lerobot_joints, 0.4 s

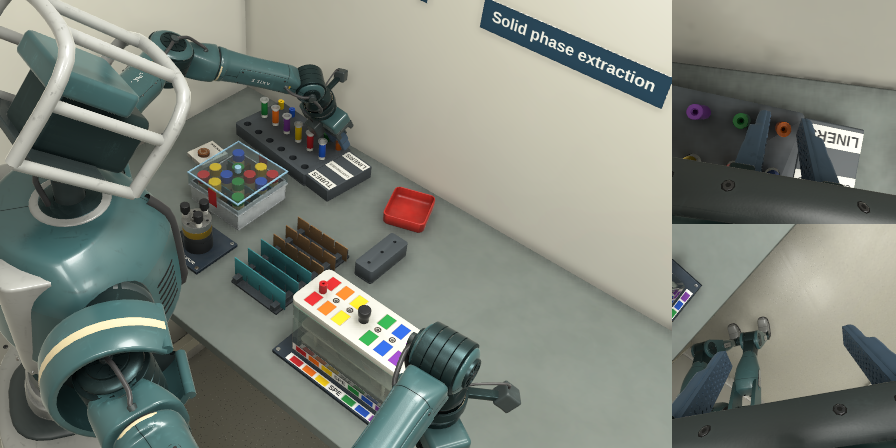R joints 102 77 -82 110 -80 108 -145, 381 -380 276, 0 0 -100, 0 -100 0, 110. L joints 86 58 -109 61 -96 45 34, 595 534 57, 42 18 -89, 41 -91 1, 28. Torso joints 443. Base. Camera 59 -855 1188, 27 68 -68, 95 -32 6
{"right_j1.pos": 102.3, "right_j2.pos": 77.0, "right_j3.pos": -82.0, "right_j4.pos": 110.3, "right_j5.pos": -80.4, "right_j6.pos": 107.7, "right_j7.pos": -145.1, "right_grip.pos": 100, "left_j1.pos": 85.5, "left_j2.pos": 58.5, "left_j3.pos": -109.2, "left_j4.pos": 61.2, "left_j5.pos": -96.0, "left_j6.pos": 45.0, "left_j7.pos": 34.3, "left_grip.pos": 25, "t1.pos": 443.3, "forward.pos": 0.0, "left.pos": 0.0, "turn_left.pos": 0.0}

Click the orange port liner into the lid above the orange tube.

{"right_j1.pos": 102.3, "right_j2.pos": 77.0, "right_j3.pos": -82.0, "right_j4.pos": 110.3, "right_j5.pos": -80.4, "right_j6.pos": 107.7, "right_j7.pos": -145.1, "right_grip.pos": 100, "left_j1.pos": 84.7, "left_j2.pos": 58.2, "left_j3.pos": -109.2, "left_j4.pos": 60.9, "left_j5.pos": -96.2, "left_j6.pos": 44.2, "left_j7.pos": 34.6, "left_grip.pos": 25, "t1.pos": 443.3, "forward.pos": 0.1, "left.pos": -0.1, "turn_left.pos": 0.0}
